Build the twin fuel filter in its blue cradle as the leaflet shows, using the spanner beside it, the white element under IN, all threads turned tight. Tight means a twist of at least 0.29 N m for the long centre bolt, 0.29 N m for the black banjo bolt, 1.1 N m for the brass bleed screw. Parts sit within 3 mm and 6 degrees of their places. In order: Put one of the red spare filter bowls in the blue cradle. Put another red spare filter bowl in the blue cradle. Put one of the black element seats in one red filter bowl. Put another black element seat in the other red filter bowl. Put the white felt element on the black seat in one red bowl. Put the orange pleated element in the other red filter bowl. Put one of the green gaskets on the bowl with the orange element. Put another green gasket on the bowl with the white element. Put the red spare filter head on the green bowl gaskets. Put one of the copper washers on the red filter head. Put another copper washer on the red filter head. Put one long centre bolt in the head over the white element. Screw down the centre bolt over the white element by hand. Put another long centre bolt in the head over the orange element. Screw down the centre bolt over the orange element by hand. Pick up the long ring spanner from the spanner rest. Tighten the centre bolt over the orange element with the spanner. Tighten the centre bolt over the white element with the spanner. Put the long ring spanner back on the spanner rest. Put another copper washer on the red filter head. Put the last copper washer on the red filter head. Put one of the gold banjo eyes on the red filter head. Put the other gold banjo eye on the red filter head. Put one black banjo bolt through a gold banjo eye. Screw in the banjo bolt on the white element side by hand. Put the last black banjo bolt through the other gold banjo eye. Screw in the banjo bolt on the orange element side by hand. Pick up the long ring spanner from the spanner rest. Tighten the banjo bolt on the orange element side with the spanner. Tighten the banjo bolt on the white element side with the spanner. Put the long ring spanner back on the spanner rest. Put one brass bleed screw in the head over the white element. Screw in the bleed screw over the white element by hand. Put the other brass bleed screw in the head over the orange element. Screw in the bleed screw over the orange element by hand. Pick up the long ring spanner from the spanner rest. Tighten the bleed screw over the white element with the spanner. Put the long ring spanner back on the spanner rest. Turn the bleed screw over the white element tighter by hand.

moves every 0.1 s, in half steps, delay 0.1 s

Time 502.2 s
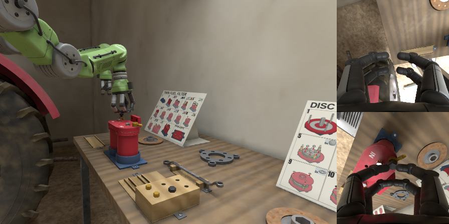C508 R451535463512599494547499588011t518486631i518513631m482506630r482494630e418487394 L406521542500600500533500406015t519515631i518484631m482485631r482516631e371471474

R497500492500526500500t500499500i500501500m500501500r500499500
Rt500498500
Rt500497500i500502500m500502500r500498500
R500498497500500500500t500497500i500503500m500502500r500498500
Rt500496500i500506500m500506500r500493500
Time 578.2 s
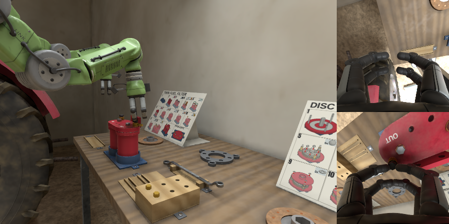C508 R471536432514599499508500600011t518486631i518513631m482506629r482494629e420495372 L406521542500600500533500406015t519515631i518484631m482485631r482516631e371472475

R492500483500620500500
R491500484500612500500t500506497i500490495m500494496r500506496
R493500490500570500500t500502499i500497499m500498499r500502499
R496500495500526500500t500499500i500501500m500501500r500499500
R499500496500504500500i500502500
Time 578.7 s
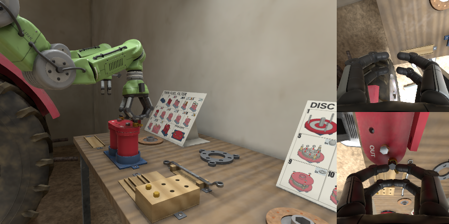C508 R470536429508599489580500559011t518486631i518513631m482506629r482494629e422494375 L406521542500600500533500406015t519515631i518484631m482485631r482516631e371472475

Rt500498500i500503500m500502500r500498500
Rt500497500i500503500m500502500r500498500
R499498498t500495500i500504500m500506500r500494500
Rt500498500i500502500m500508501r500492501
hold
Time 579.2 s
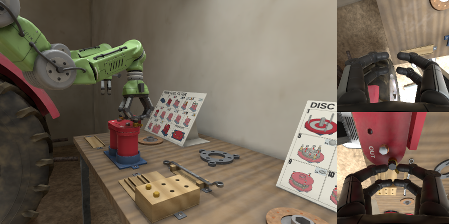C508 R470536429508599489581500559020t518481631i518517631m482512630r482488630e422494375 L406521542500600499533500406015t519515631i518484631m482485631r482516631e371472475

Rt500502500m500505501r500495501
Ri500499500
hold
hold
R504498502500452500500
